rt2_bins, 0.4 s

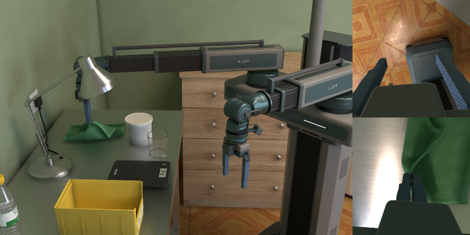R 647 -598 101, 0 1 -100, -72 -69 0, 3. L 526 111 102, 0 0 -100, -13 -99 0, 80. Camera 1428 889 873, -59 -69 -42, -76 65 -2

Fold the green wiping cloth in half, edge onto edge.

0 150 150 128 128 128 128 255 128 128 128 128 128 128 0
